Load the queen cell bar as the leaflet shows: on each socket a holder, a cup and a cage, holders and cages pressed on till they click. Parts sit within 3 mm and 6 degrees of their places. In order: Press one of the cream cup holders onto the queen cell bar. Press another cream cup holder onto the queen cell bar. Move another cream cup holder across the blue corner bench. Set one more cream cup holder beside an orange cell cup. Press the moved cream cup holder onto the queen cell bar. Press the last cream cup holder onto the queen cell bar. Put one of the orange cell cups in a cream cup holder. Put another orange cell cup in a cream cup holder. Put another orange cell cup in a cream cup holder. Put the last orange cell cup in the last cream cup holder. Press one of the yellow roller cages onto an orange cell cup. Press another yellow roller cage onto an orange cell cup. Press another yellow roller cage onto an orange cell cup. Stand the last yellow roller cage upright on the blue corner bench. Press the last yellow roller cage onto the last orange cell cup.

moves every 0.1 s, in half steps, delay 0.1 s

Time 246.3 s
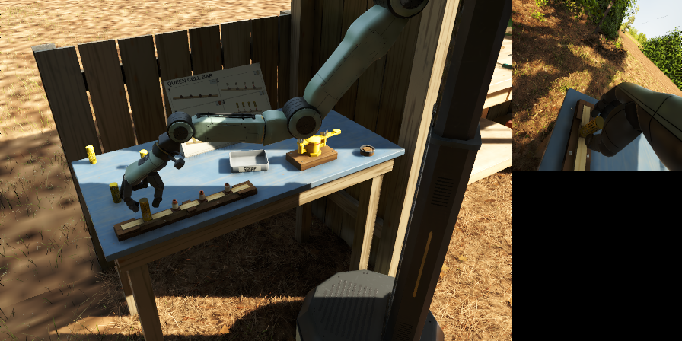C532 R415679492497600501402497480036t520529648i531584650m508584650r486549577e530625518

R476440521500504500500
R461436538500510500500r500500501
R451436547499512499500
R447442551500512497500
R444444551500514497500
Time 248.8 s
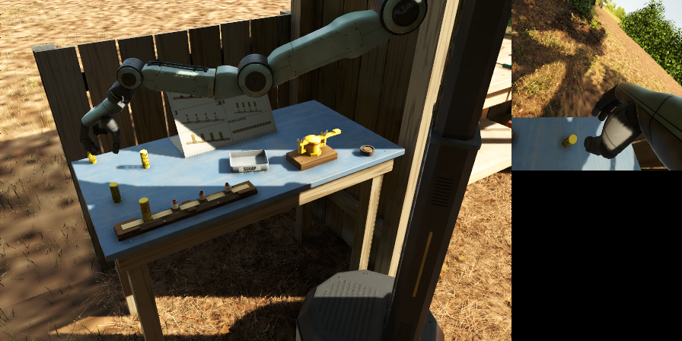C532 R381651524500600500400500509045t519524648i530588650m508588650r486549579e498598527

R500536500e500540500
R500540500e500540500
R501538501e500540500
R501536501e500538500
R500536500e500536500
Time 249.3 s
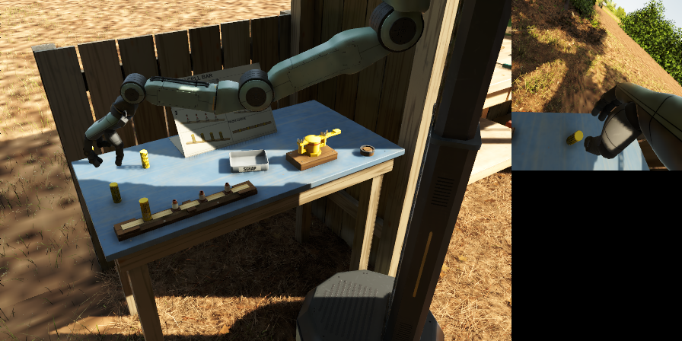C532 R381662524500600500400500509045t519524648i530588650m508588650r486549579e498609527

R500538500e500536500
R500536500e500538500
R500534500e500538500
R500528500e499538499
R500514500e499526499
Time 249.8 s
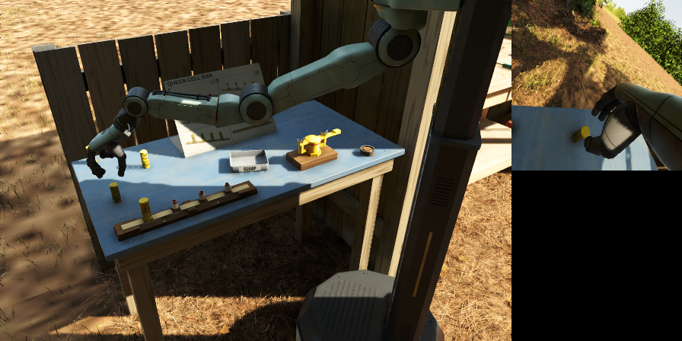C532 R381672524500600500400500509045t519524648i530588650m508588650r486549579e498619527

hold
R500498500
hold
hold
hold
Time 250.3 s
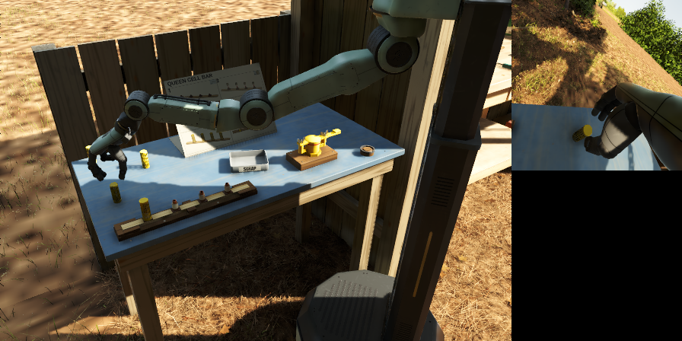C532 R381674524500600500400500509045t519524648i530588650m508588650r486549579e498622527

R500514500t500503500i500498500m500497500
R501528499t500505500i500496500m500495500
R501540499m500496500
R500546500t500502500i501500500m500499500
R500540500t500506499i500498499m500498499r500500498
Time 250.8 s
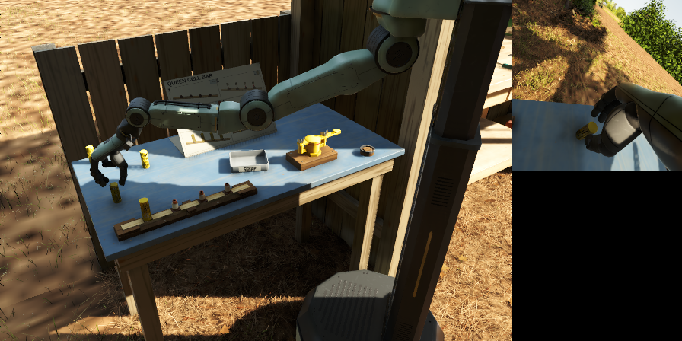C532 R381681524500600500400500509037t520528648i530584650m508584650r486549579e498623527

R500528500t500500501i500499500m500499500r500500501
R500514500t500503500m500498500r500499500
Rt501507499i499496500m500495499r500500497
Rt500499500i500500501m500501500r500500501
Rt500499501m500500501r500500501
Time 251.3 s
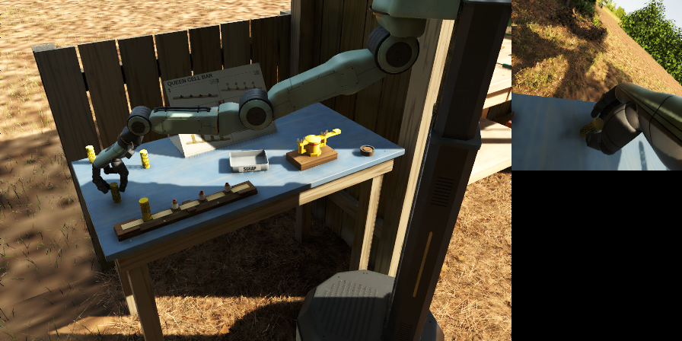C532 R381686524500600500400500509028t520534648i530582649m508581649r486548577e498622527

Rt499500501i501498500m500498501
Ri500494500
Rt500505500m500495500
Rt500505500i500495500m500495500
Ri500494500m500495500
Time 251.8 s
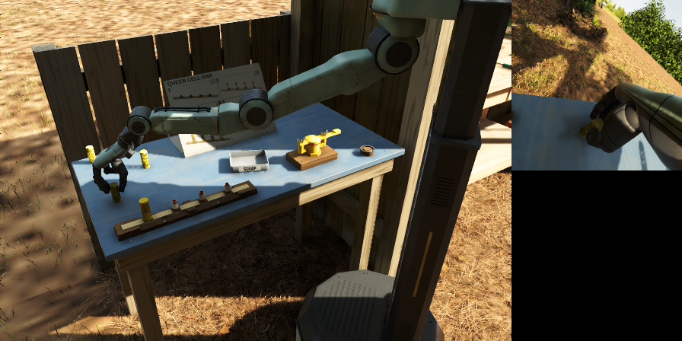C532 R381686524500600500400500509024t520535649i531578650m508578650r487548579e498622527

Rt500504500i500494500m500495500
Rt500499500i500494500m500500499
Rt500506498i500498499m500498499
Rt501513496i499497498m500496498r500500497
Rm500495498r500500496
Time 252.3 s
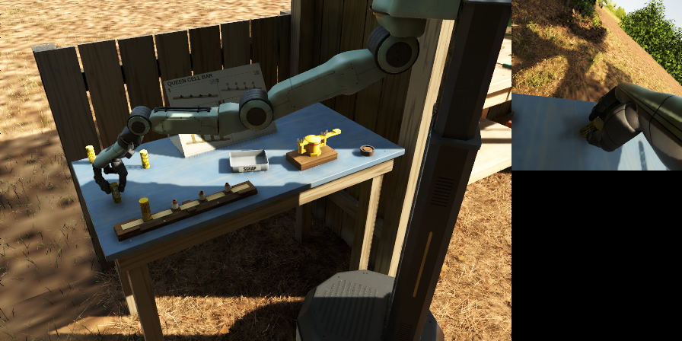C532 R381686524500600500400500509019t519536649i531573650m508575650r487548579e498622527

Ri499496498
Ri499495499m500494498r500500497
Rr500500497
Rr500500497
R503498500i499494498r500501497
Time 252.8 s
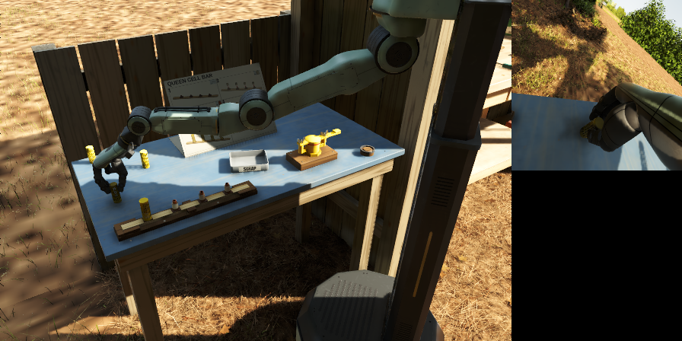C532 R381686524500600500400500509017t519538648i531574650m508575650r487548574e498622527

R513486496t501511497r500501497
R523474492500498500500t501512497m499493497r500501497
R531470486t502513497r500501497
R540472484499496499500t502514496i499494498m499492497
R548474481499494499500t502515496i499493498r500501498
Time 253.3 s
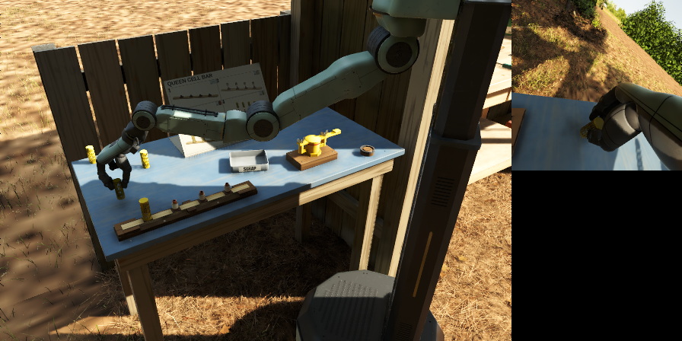C532 R387681522499600500400499507017t520538648i531574650m508574649r486550569e502631527

R553474480501492499500r500502499
R561472477501492499500
R571470473499490499500
R578470469500488497500
R587468466500488497500
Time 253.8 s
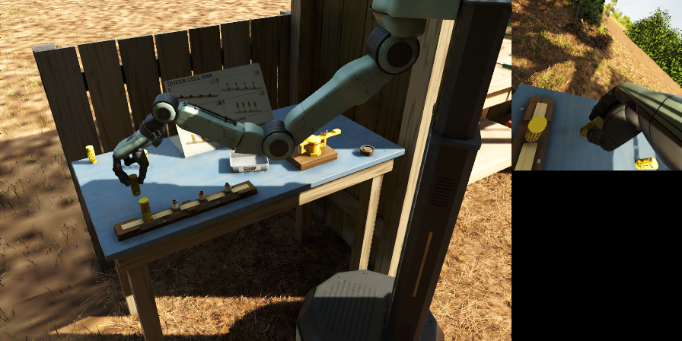C532 R404673515498600500400498499017t520538648i531574650m507574650r486552568e513647525

R593466463499488496500
R597468462499488496500
R590472463500488497500
R570484471500488497500
R546492481499490496500
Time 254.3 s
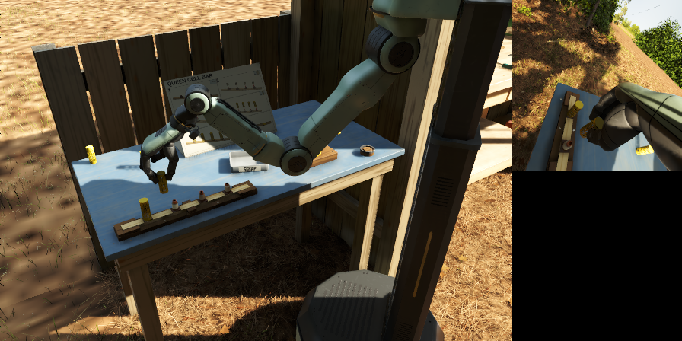C532 R428664505498600500401498488017t520538648i531574650m507574650r486552568e526659522

R524500490499494496500
R510504496
R504504499
hold
hold
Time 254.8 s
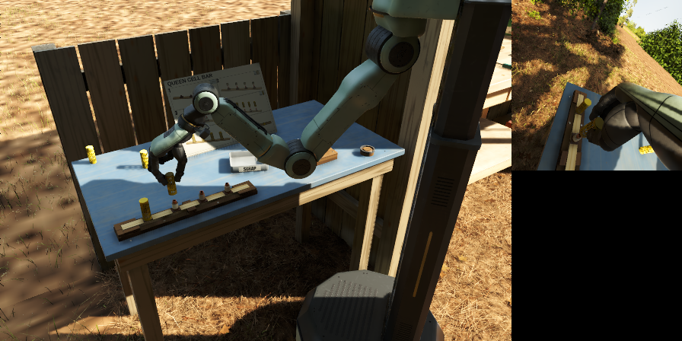C532 R434664503500600500401500485017t520538648i531574650m507574650r486552568e529661521

Rt500514496
hold
hold
R503518500501498501500
R506536500503498506500
R506536500
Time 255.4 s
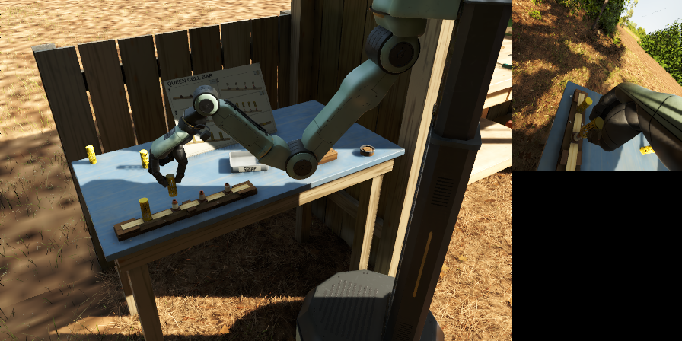C532 R434667503499600501401499484017t519538648i531573650m507574650r486552568e530662521

R503526500
R500514500
hold
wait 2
R500502500
R500506500
